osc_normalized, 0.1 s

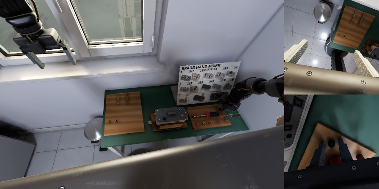R 395 -649 23, 0 0 -100, -79 -62 0, 30. L 531 252 481, 0 0 -100, 0 -100 0, 110. Base. Camera 119 -13 801, 54 -10 -84, -18 -98 0

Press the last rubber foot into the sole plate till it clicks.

[0.000, 0.000, 0.000, 0.000, 0.000, 0.000, 0.99, 0.000, 0.000, 0.000, 0.000, 0.000, 0.000, -1.00, 0.000, 0.000, 0.000]
